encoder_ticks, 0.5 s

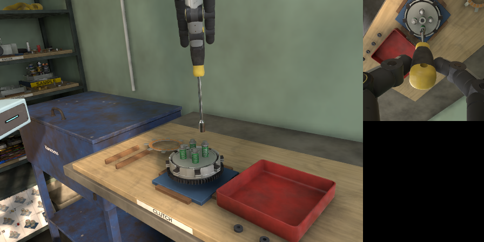R joints 13 21 18 92 -7 68 -83, 720 4 341, 1 0 -100, 1 100 0, 26, tips 0 -27 175, 30 94 177, 0 23 177, -30 102 174. Torso joints 497. Camera 723 -590 371, -7 94 -32, 100 5 -7
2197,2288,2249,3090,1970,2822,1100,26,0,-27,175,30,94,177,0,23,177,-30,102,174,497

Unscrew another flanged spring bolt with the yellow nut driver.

2125,2272,2153,3108,2006,2813,1607,11,0,-14,171,30,94,177,0,4,170,-30,108,170,497
